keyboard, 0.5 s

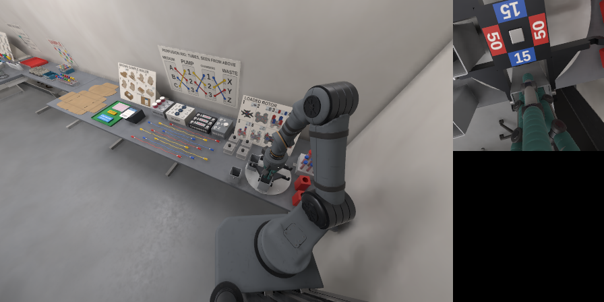R 223 733 395, 1 100 0, 100 -1 8, 8. Base. Camera 1632, 0 79 61, 100 0 0

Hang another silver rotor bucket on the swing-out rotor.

> d1 f2 z17
